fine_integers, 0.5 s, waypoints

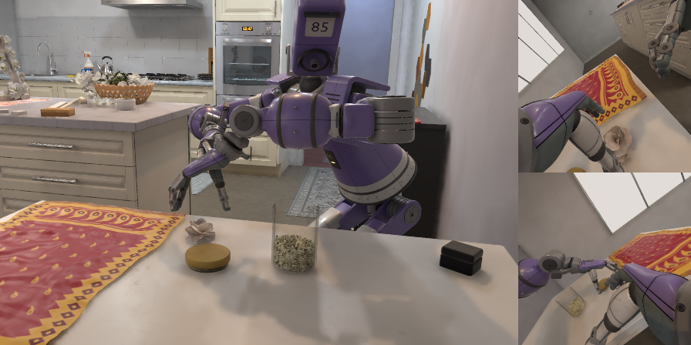R 438 113 145, -34 87 -36, 93 36 0, 96, tips 15 -10 124, 21 103 125, 4 104 125, -13 104 121. L 559 245 77, 1 0 -100, -88 48 -1, 96, tips 15 9 124, 21 -102 125, 4 -103 125, -13 -103 121. Camera 858 1168 405, -42 -87 -25, -90 43 2
43831,11307,14513,-11392,-16686,-7852,9600,1471,-1014,12361,2127,10334,12505,380,10367,12526,-1261,10393,12127,55924,24479,7723,-15928,26994,-28,9600,1487,894,12401,2109,-10227,12539,384,-10297,12527,-1281,-10317,12131

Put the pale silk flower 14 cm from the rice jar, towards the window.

43852,11293,14501,-11398,-16685,-7849,9600,1482,-1006,12315,2120,10337,12526,385,10384,12524,-1257,10411,12123,55919,24429,7015,-15923,27015,-47,9459,1487,594,12401,2109,-10127,12489,384,-9997,12527,-1281,-10017,12131
